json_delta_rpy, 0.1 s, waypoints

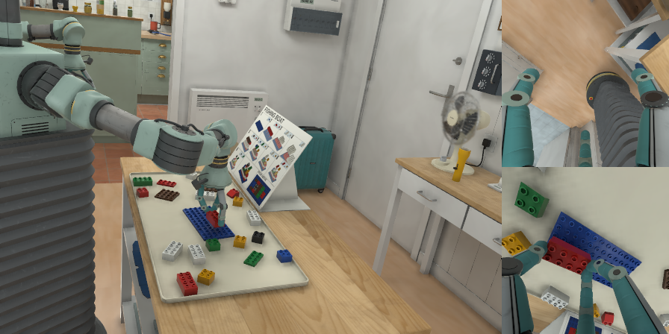R 381 -445 59, 1 3 -100, 35 94 4, 39, tips 0 -68 146, 5 6 147, -5 6 147. L 417 407 230, 0 0 -100, 71 -71 0, 142, tips 0 82 147, 71 -41 147, -71 -41 147. Base. Camera -472 -1247 648, 73 58 -35, 65 -75 12

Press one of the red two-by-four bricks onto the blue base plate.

{"right": {"position": {"x": 2.4, "y": 5.8, "z": -13.9}, "rotation": {"roll": 0.4, "pitch": 0.1, "yaw": -1.4}, "grip": 0.31, "thumb": {"thumb_x": 0.0, "thumb_y": 32.2, "thumb_z": -0.8}, "index": {"index_x": -28.9, "index_y": -18.4, "index_z": -26.0}, "middle": {"middle_x": 28.9, "middle_y": -18.4, "middle_z": -26.0}}, "left": {"position": {"x": -0.1, "y": -0.1, "z": 0.1}}, "base": {"forward": -0.5, "left": 0.0, "turn_left": 0.0}}
